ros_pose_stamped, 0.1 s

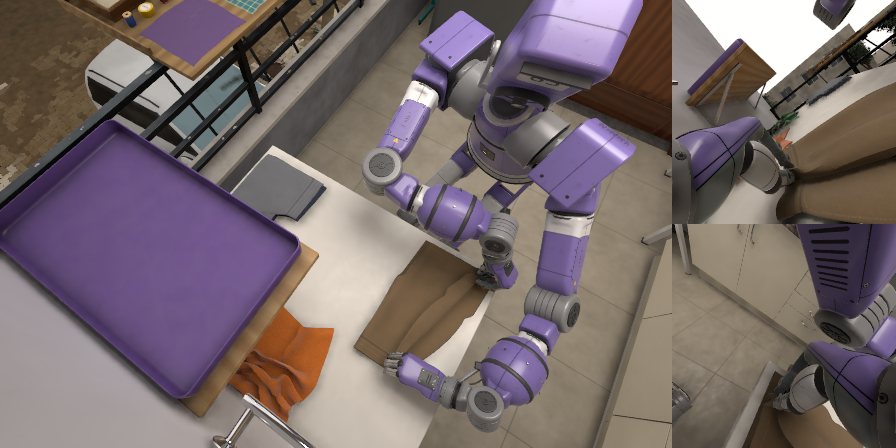R 257 239 832, 11 -22 -97, -22 95 -24, 0, tips 15 38 125, 21 52 126, 3 51 127, -12 47 122. L 595 250 831, 24 -44 -87, -34 80 -50, 0, tips 16 -39 124, 22 -52 126, 2 -47 124, -12 -47 122. Base. Camera 716 198 1739, -24 -32 -92, -79 62 -1
right_pose: {position: {x: 0.2570, y: 0.2390, z: 0.8319}, orientation: {x: -0.116, y: 0.985, z: -0.118, w: 0.040}}
right_gripper: {position: 0.0000}
right_thumb: {thumb_x: 0.0147, thumb_y: 0.0377, thumb_z: 0.1255}
right_index: {index_x: 0.0208, index_y: 0.0520, index_z: 0.1259}
right_middle: {middle_x: 0.0034, middle_y: 0.0507, middle_z: 0.1266}
right_ring: {ring_x: -0.0125, ring_y: 0.0468, ring_z: 0.1220}
left_pose: {position: {x: 0.5948, y: 0.2500, z: 0.8312}, orientation: {x: -0.201, y: 0.945, z: -0.246, w: 0.075}}
left_gripper: {position: 0.0000}
left_thumb: {thumb_x: 0.0158, thumb_y: -0.0388, thumb_z: 0.1241}
left_index: {index_x: 0.0219, index_y: -0.0524, index_z: 0.1263}
left_middle: {middle_x: 0.0025, middle_y: -0.0466, middle_z: 0.1241}
left_ring: {ring_x: -0.0125, ring_y: -0.0471, ring_z: 0.1219}
base: {forward: 0.0000, left: 0.0000, turn_left: 0.000}

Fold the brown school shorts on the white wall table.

right_pose: {position: {x: 0.2558, y: 0.2423, z: 0.8318}, orientation: {x: -0.115, y: 0.987, z: -0.105, w: 0.040}}
right_thumb: {thumb_x: 0.0167, thumb_y: 0.0527, thumb_z: 0.1185}
right_index: {index_x: 0.0208, index_y: 0.0490, index_z: 0.1230}
right_middle: {middle_x: 0.0044, middle_y: 0.0537, middle_z: 0.1245}
right_ring: {ring_x: -0.0135, ring_y: 0.0578, ring_z: 0.1230}
left_pose: {position: {x: 0.5936, y: 0.2529, z: 0.8312}, orientation: {x: -0.201, y: 0.945, z: -0.246, w: 0.075}}
left_thumb: {thumb_x: 0.0168, thumb_y: -0.0498, thumb_z: 0.1191}
left_index: {index_x: 0.0209, index_y: -0.0474, index_z: 0.1233}
left_middle: {middle_x: 0.0035, middle_y: -0.0526, middle_z: 0.1240}
left_ring: {ring_x: -0.0135, ring_y: -0.0571, ring_z: 0.1229}
base: {forward: -0.0002, left: 0.0001, turn_left: 0.000}
